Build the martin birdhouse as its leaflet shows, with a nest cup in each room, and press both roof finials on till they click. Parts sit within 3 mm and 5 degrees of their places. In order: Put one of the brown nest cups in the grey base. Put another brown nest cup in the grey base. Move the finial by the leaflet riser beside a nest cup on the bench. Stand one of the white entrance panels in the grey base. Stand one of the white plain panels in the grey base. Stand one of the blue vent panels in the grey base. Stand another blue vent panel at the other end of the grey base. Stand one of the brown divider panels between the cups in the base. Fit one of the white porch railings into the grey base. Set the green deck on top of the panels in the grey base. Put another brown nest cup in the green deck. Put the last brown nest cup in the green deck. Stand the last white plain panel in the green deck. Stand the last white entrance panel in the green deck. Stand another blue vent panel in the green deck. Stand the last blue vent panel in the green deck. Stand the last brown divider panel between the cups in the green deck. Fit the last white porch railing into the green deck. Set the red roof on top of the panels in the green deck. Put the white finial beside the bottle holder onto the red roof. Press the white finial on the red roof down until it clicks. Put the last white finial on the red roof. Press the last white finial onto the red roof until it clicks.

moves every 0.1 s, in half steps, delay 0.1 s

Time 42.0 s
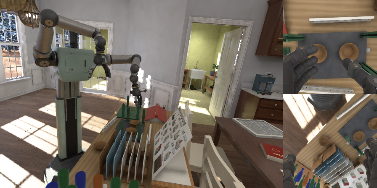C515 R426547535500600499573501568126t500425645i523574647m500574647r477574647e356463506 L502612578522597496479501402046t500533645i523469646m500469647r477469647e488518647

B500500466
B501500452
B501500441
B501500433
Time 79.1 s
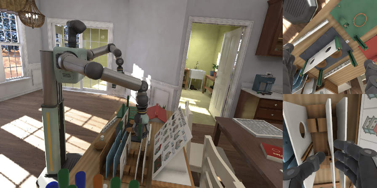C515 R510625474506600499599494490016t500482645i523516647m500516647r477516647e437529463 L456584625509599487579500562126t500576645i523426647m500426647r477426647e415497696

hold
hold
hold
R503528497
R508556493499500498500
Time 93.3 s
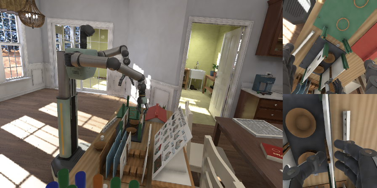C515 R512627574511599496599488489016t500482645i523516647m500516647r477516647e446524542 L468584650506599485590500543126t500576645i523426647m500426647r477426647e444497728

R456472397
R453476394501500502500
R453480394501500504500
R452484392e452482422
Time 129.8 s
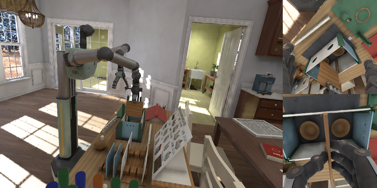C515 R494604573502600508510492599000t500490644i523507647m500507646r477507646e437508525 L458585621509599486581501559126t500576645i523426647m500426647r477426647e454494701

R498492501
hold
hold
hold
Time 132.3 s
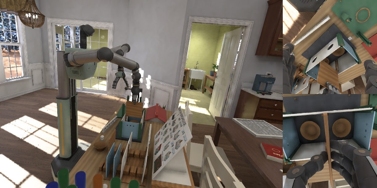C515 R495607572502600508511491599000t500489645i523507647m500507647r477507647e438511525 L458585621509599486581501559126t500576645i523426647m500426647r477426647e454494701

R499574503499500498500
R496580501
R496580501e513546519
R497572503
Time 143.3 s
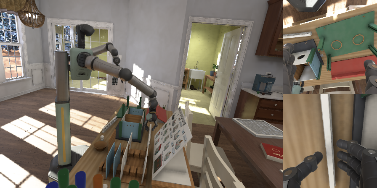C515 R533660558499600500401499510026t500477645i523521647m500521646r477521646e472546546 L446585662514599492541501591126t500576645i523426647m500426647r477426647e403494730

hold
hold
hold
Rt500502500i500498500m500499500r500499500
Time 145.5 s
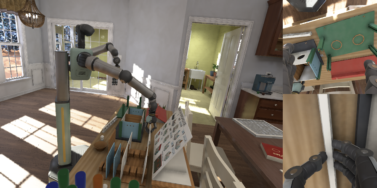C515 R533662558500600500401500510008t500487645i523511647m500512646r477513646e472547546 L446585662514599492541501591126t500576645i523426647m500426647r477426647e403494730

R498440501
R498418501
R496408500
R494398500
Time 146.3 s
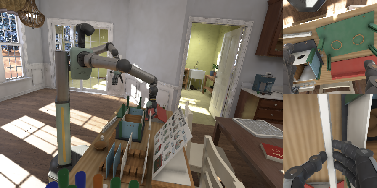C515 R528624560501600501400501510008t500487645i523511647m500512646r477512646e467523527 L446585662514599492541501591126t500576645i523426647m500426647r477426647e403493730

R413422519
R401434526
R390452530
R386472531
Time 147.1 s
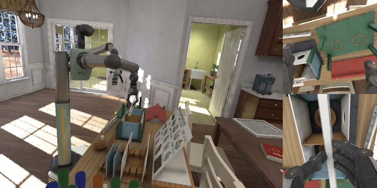C515 R483610571501600500400501510008t500487645i523511647m500512646r477513646e454518508 L446584662515599492541501591126t500576645i523426647m500426647r477426647e403494730

R393552527
R409568525
R422584520
R443598514e526534529
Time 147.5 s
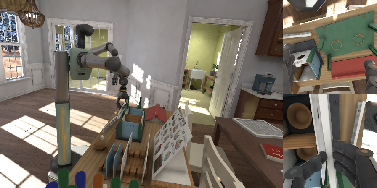C515 R463625576500600500400500510008t500487645i523511647m500512646r477513646e456525511 L446585662514599492541501591126t500576645i523426647m500426647r477426647e403494730

R465604509e524538532
R482600504e516552526
R492590501e508554516
R497570499
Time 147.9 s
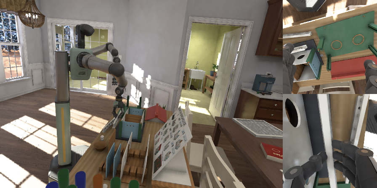C515 R459647578499600500400499510008t500487645i523511647m500512646r477513646e460535516 L446585662514599492541501591126t500576645i523426647m500426647r477426647e403494730

R497548499
R498524501i500492497m500496499
hold
hold
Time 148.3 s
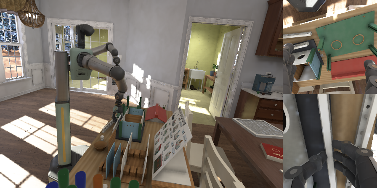C515 R459654578499600500400499510008t500487645i523511647m500512646r477513646e461538518 L446585662514599492541501591126t500576645i523426647m500426647r477426647e403494730

hold
R498500501
R498504501498504501500
R498508501498506501500
R501510502
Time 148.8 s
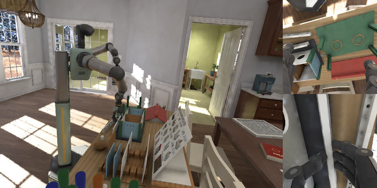C515 R459656577499600500401499512008t500487645i523511647m500512646r477513646e461539519 L446585662514599492541501591126t500576645i523426647m500426647r477426647e403494730

R498510501500502500500
R496508501500502500500
R498508501
R498508501
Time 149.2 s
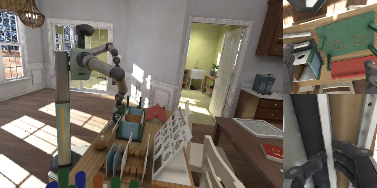C515 R459658578499600500401499513008t500487645i523511647m500512646r477513646e461540519 L446585662514599492541501591126t500576645i523426647m500426647r477426647e403494730

R498510501
R498510501
hold
R496502501
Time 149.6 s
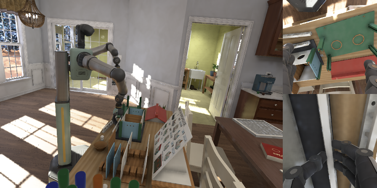C515 R459660578499600500401499513008t500487645i523511647m500512646r477513646e462541520 L446585662514599492541501591126t500576645i523426647m500426647r477426647e403494730

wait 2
R496500500t500506497i500495498m500497499r500497499
Rt500502500i500499500m500499500r500499500
R498498501t500499500i500501500m500501500r500501500
R498496501
Ri500501500m500502500r500501500
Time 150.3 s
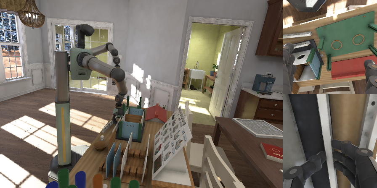C515 R459660578499600500401499513010t500485645i523512647m500513646r477514646e462541520 L446585662514599492541501591126t500576645i523426647m500426647r477426647e403494730

Rt500499500i500501500r500501500
Rt500496500i500504500m500504500r500504500
Rt500493499i500507499m500505500r500506500
Rt500495499
Rt500497500m500503500
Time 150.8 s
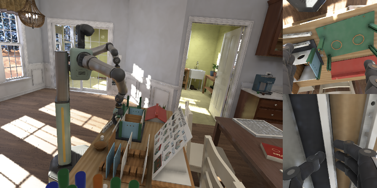C515 R459660578499600500401499513020t500480645i523518646m500518646r477519646e462541520 L446585662514599492541501591126t500576645i523426647m500426647r477426647e403494730

Ri500502500r500501500
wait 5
R497500499
hold
hold
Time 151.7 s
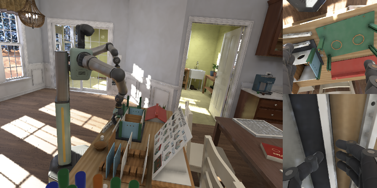C515 R459660577499600500401499513022t500479645i523519646m500519646r477520646e461541520 L446585662514599492541501591126t500576645i523426647m500426647r477426647e403494730

hold
R497472503t500497500i500503500m500504500r500503500 L507510525500498500500t500497500i500503500m500503500r500503500
R495444508500496500500t500493500i500507500m500507500r500507500 L519522553501494502500t500493500i500506500m500507500r500506500
R485428533500484500500t500490500i500510500m500510500r500510500 L531536578500488506500t500491500i500509500m500510500r500509500
R471426562500472500500t500490500i500510500m500510500r500510500e532470548 L538544593500484506500t500490499i500510499m500510499r500510499
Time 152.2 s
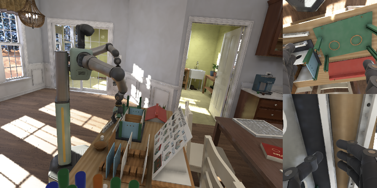C515 R458652579499600500401499511030t500475645i523523646m500523646r477524646e462537519 L449588669513599493538502592122t500571645i523431647m500431647r477431647e401498734

R465432585499462498500e548476578 L541548600501482508500t500490499i500510499m500510499r500510499
R464440599500454500500e550482601 L543548599503482508500t500492500i500510500m500510500r500510500
R468444605500450500500e548480614 L542550597503480508500t500493500i500510500m500511500r500510500
R480446608500448500500e540474622 L541552596505480507500t500494500i500511500m500511500r500511500
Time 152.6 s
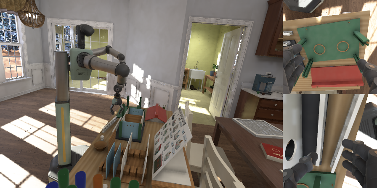C515 R452638597499600500402499480046t500467645i523531646m500532647r477532646e472532539 L459599691507600495525503597099t500560645i523444647m500444647r477444647e399505738

R493450609500444500500t500499500e530470617 L539554594505480507500t500494500i500511500m500512500r500511500
R508450608500442500500e520466608 L539556590505482507500t500493500i500511500m500512500r500511500
R529452602501442502500e509466588 L536558581504484505500t500492500i500512500m500512500r500511500
R550456595503442501500e502466570 L529558566503488503500t500491500i500512500m500512500r500512500
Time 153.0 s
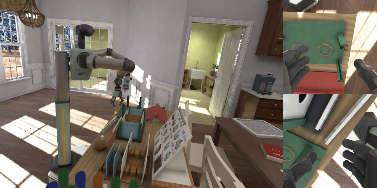C515 R452627621500600499419499441047t500467645i523532646m500532647r477532646e477525562 L467612711501600498511502599078t500554645i523457647m500458647r477457647e403512736

R572460580502442499500e499466556 L517550541503492501500t500490500i500505500m500505500r500505500
R589464561502444499500e497468539 L507536512t500490500i500505500m500505500r500505500
R605470542502444499500e497472527 L500520500t500490500i500504500r500504500
R610478526502448499500e497478520 Lt500490500
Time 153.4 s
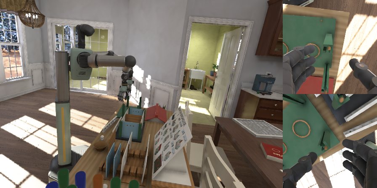C515 R470619637499600500451499413048t500467645i523532646m500532647r477532646e477518571 L471622719500600499506501600060t500544645i523465647m500466647r477465647e406518735

R616484513501452497500 Lt500499500i500502500r500502500
R614490503501456497500 Lt500495499i500504499m500504499r500505499
R602500494499464498500 L497498499t500498500i500501500m500501500r500501500
R580506492499472498500 Lr500501500
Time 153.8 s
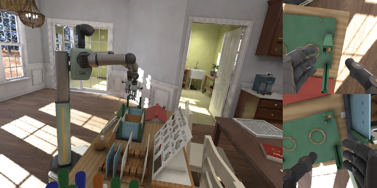C515 R495616639499600500484500401048t500467645i523532646m500532647r477532646e476515576 L471622719501600499506501600051t500538645i523469646m500469646r477469646e406518735

R544516492502484499500 Lt500493499i500502500m500502500r500502500
R515524494502494499500 Lt500497500i500499500m500499500r500499500
R500516496
R497504497
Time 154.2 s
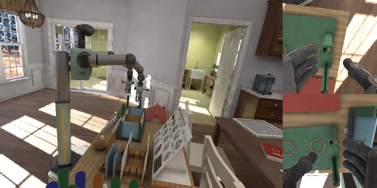C515 R504620638499600500494500400048t500467645i523532646m500532647r477532646e476517577 L471622719501600499506501600046t500533645i523469647m500469646r477469647e406518735

hold
hold
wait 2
L499498496
hold
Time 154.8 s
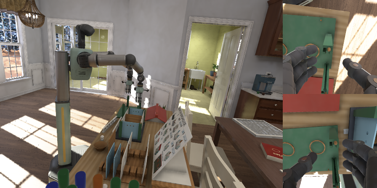C515 R504621638500600500494500400048t500467645i523532646m500532647r477532646e476517577 L471622719501600499506501600048t500534645i523468647m500468646r477468647e406518735

L497498497
hold
hold
R500526494 L496524501498500501500
R501554491499498498500 L497552503499498503500
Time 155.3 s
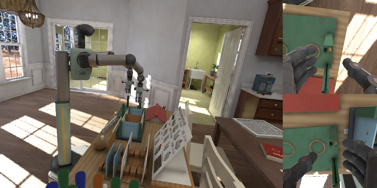C515 R504621638500600501494501400048t500467645i523532646m500532647r477532646e476518577 L471622719501600499506501600048t500534645i523468647m500468646r477468647e406519735

R500566494 L497564503
R500560496 L498560501500500500500
R497554497500500500500 L497552499
R497542497 L495542498
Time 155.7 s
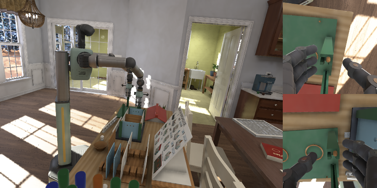C515 R504635637500600500495500400048t500467645i523532646m500532647r477532646e476527579 L471636720499600498506502600048t500534645i523468647m500468646r477468647e408527733

R497522499 L497522499
L497506499
hold
hold
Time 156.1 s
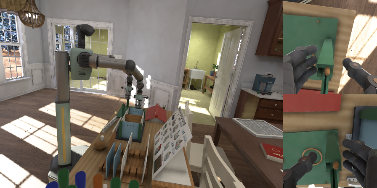C515 R504639637500600500495500400048t500467645i523532646m500532647r477532646e476529580 L470641720499600498506502600048t500534645i523468647m500468646r477468647e409529732

Rt500502500i500499500m500498500r500499500 Lt500498500i500502500m500501500r500502500
Rt500505500i500495500m500495500r500495500 Lt500495500i500505500m500505500r500505500
Lt500495500
Rt500505500i500495500m500495500 Lt500495500i500505500m500505500r500505500
Rt500506500i500495500m500495500r500496500 Lt500495500i500505500m500505500r500505500
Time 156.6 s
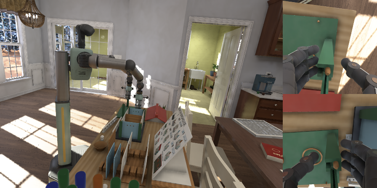C515 R504639637500600500495500400039t500471645i523527646m500527647r477528646e476529580 L470641720499600498506502600039t500529645i523473647m500473646r477473647e409529732

Rt500506500i500495500m500495500r500496500 Lt500495500i500505500m500504500r500505500
R497498499t500506500i500495500m500495500r500496500 Lt500495500i500505500m500504500r500505500
Rt500506500i500495500m500499500r500496500 Lt500495500i500505500m500499500r500505500
Rt500506500i500496500m500501500r500496500 Lt500495500i500505500m500499500r500505500
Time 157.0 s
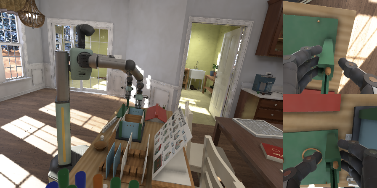C515 R504639637500600500495500400029t500477645i523522646m500524647r477523646e476529580 L470641719499600498506502600031t500524645i523479647m500475647r477479647e409529732

Rt500506500i500495500m500501500r500496500 Lt500495500i500505500r500505500
Rt500506500i500496500r500496500 Lt500495500i500505500r500505500
Rt500506500i500496500r500496500 Lt500495500i500505500r500505500
Rt500506500i500495500r500496500 Lt500495500i500505500r500505500
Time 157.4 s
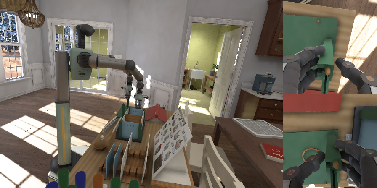C515 R504639637500600500495500400024t500484645i523517646m500525647r477519646e476529580 L470641720499600498506502600027t500519645i523484647m500474647r477484647e409529732

Rt500506500r500496500 Lt500495500i500505500r500505500
Rt500501500i500495500r500496500 Lt500495500i500505500r500505500
Ri500495500r500496500 Lt500495500i500505500r500505500
Ri500495500r500496500 Lt500495500i500505500r500505500
